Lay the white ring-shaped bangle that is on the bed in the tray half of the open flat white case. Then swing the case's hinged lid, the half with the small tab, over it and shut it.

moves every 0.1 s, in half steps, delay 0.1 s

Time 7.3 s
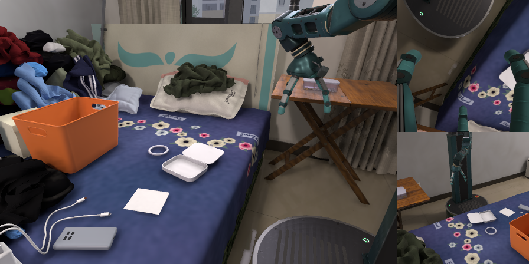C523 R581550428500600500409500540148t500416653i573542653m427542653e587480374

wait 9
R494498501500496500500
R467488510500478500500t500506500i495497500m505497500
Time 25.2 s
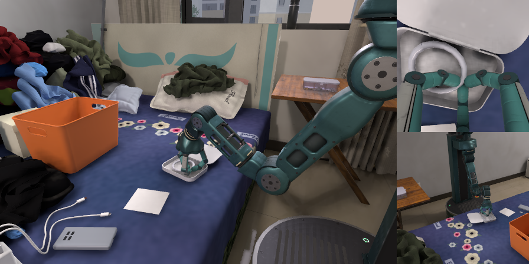C523 R495617431500600500565500424008t500486636i510506636m490506636e556589387

Ri499497498m501497498
Ri499497499m501497499
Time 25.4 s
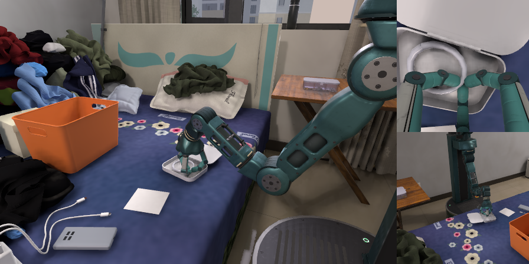C523 R494617431500600500565500424008t500486636i510506636m490506636e556589387

Ri499497499m501497499
Rt500503498i499498499m501498499
Rt500501499i500499499m500499499
R500496500t500499500i501500500m499500500
R500486500i501501500m499501500
R500472500498500500500t500498500i502501500m498501500
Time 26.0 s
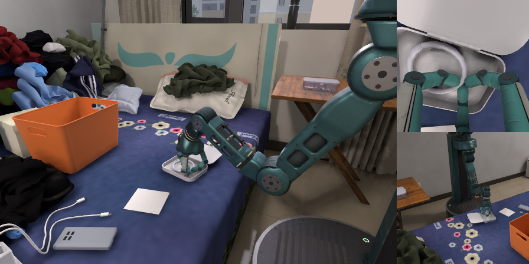C523 R495616431500600500565500424010t500485636i511506636m489506636e555589387

R502448504491504505500t500498500i503501500m497501500
R507426511483510510500t500495500i505503500m495503500
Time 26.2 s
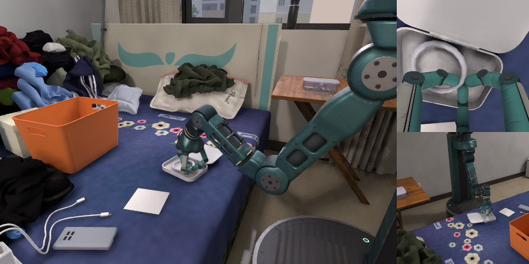C523 R495613431500600499564499424012t500484636i512507636m489507636e554588389

R522422529475516513500t500490500i510506500m490506500
R538430548473518513500t500485500i514508500m486508500
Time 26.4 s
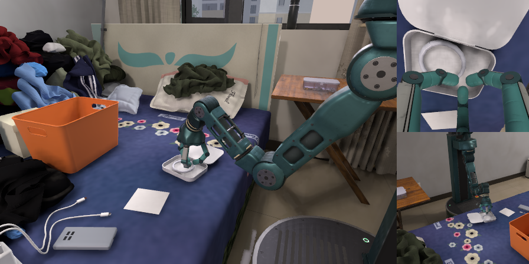C523 R495604433495600493561497421017t500482636i514508636m486508636e552585394

R553456566471518514500t500489500
R560482577472516516500i507504501m493504501
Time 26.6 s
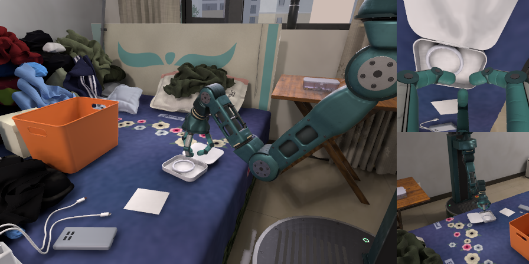C523 R500598438489598483556492417036t500472637i522513636m478513636e554583401

R565498583472516516500
R565502583472518516500
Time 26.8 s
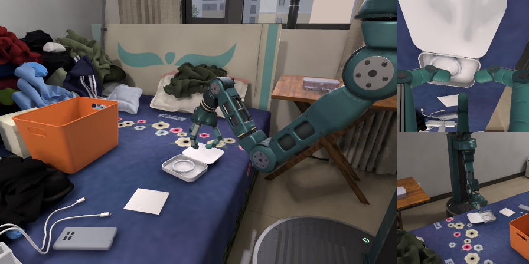C523 R506597446482595474552486416044t500469636i526515636m474515636e559581408

R565506583474518515500
R562516579474516515500
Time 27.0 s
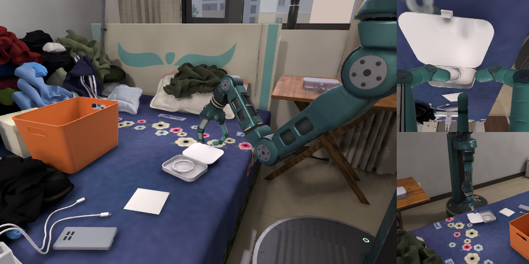C523 R513597455475590465547480414045t500469636i527515637m474515637e564579414

R550536562475516513500
R533554540479514511500
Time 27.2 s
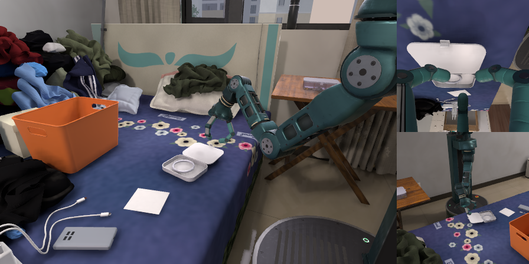C523 R519599462468585458543474414045t500469636i527515637m474515637e568577419

R516544518487510508500
hold
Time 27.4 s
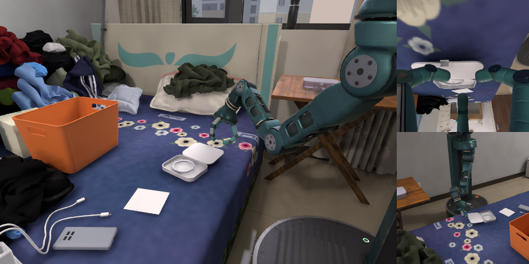C523 R522605466463581454540469414045t500469636i527515637m474515637e571578419

hold
hold
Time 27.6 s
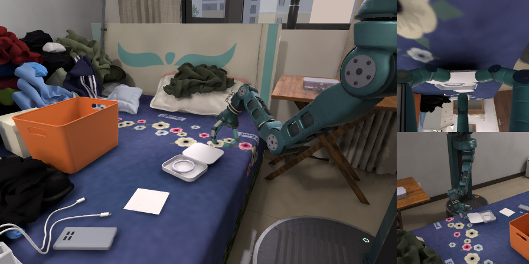C523 R522606466462580453540469414045t500469636i527515637m474515637e571578419

R498514500
R500530500
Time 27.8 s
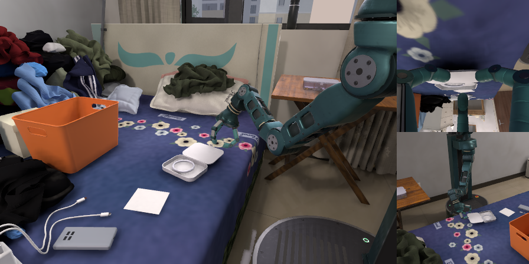C523 R522606466462580454540469414045t500469636i527515637m473515637e571578419

R500538498
R497534494
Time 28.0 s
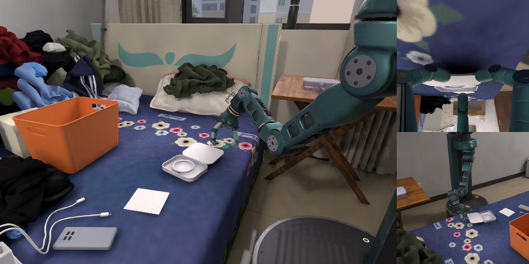C523 R522609466462580454540469414045t500469636i527515637m474515637e571579418

R488522485
R481510478
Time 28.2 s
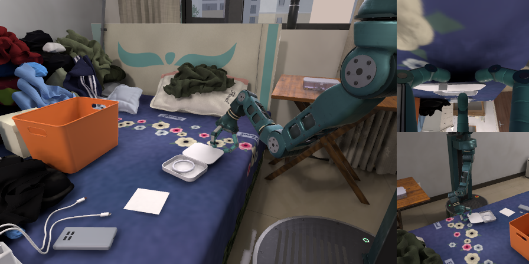C523 R521613465462580454540469414045t500469636i527515637m474515637e571580416

R479502474
R481498476
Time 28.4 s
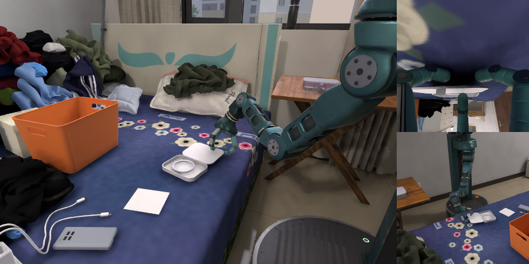C523 R519613463462580454540469414045t500469636i527515637m474515637e571581415

R486486486506498499500
R493472493512498498500
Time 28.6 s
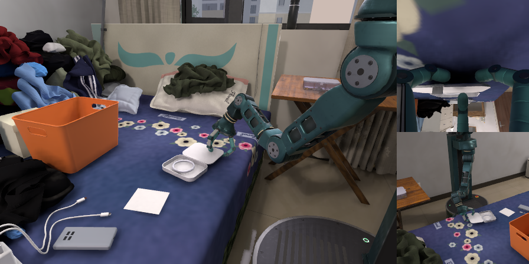C523 R517613460462580454540469413045t500469636i527515637m473515637e570582413

R495458495520498496500
R493450491525498493500
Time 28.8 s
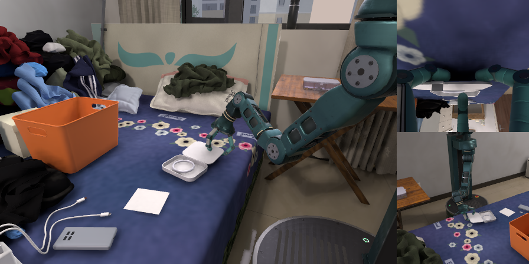C523 R517610460463583458540474412045t500469636i527515637m473515637e569583412

R486444482529496490500
R479442474531496488500
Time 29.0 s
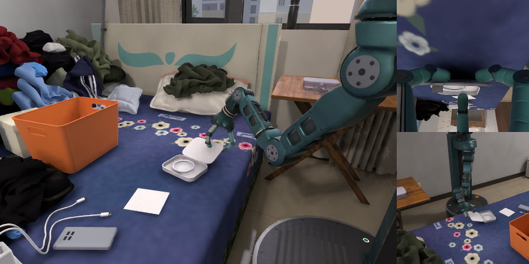C523 R516604459466588467540482410045t500469637i527515637m474515637e567583410

R474444467531498488500
R469450462530498486500
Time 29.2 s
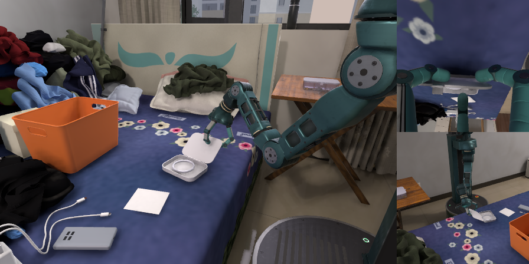C523 R514598457470593477541491409045t500469637i527515637m473515637e564583408

R466462454528500484500
R463470450528500480500
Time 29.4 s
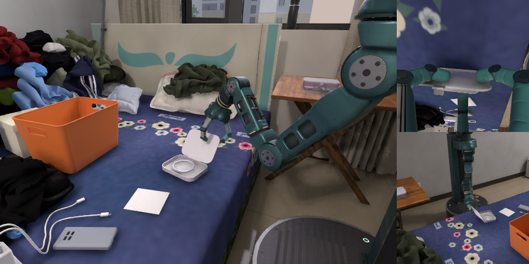C523 R511593453475596488541499409045t500469637i527515637m473515637e559584404

R463482448528502478500
R461492450527502476500
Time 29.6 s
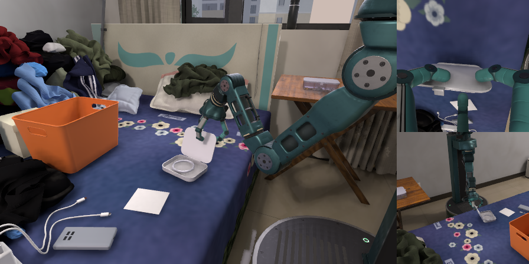C523 R507591447482598498540505409045t500469637i527515637m473515637e554584400

R463506450527502474500
R466516452527504472500
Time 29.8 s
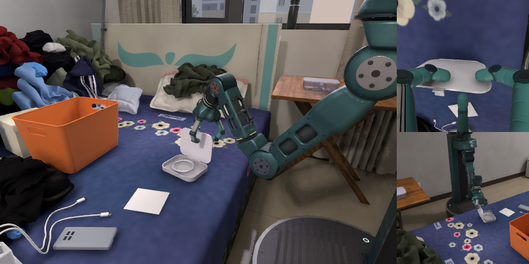C523 R503590443490599508540511409045t500469637i527515637m474515637e550584394

R468526456525504473500
R470532457523504473500
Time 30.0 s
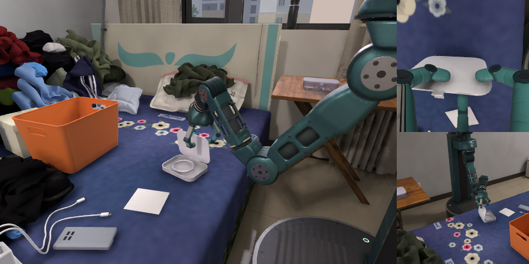C523 R500592438500599517540516410045t500469636i527515637m473515637e547585388

R475540461523504473500
R477546465521504473500
